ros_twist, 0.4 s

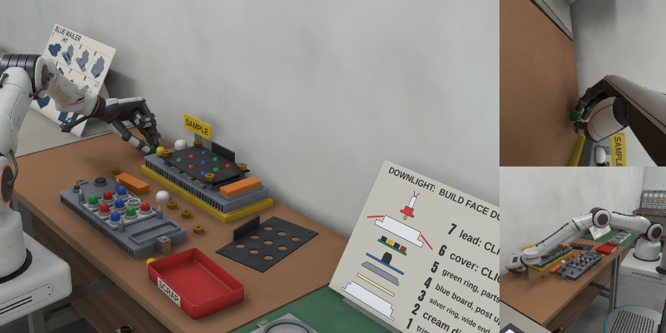R 782 429 32, 39 -58 -72, 89 43 13, 18, tips 20 45 177, 34 90 179, 9 78 176, -14 60 81, -31 59 73. Base. Camera -460 -1275 909, 64 65 -41, 72 -69 1

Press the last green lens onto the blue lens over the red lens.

twist: {linear: {x: 0.001, y: -0.002, z: 0.047}, angular: {x: 0.19, y: 0.13, z: -0.15}}
gripper: {position: 0.028}
thumb: {thumb_x: 0.002, thumb_y: 0.000, thumb_z: 0.000}
index: {index_x: -0.001, index_y: -0.002, index_z: -0.002}
middle: {middle_x: 0.000, middle_y: 0.018, middle_z: 0.002}
ring: {ring_x: 0.001, ring_y: -0.004, ring_z: 0.022}
little: {little_x: 0.002, little_y: -0.008, little_z: 0.014}
cmd_vel: {linear: {x: 0.000, y: 0.000}, angular: {z: 0.000}}
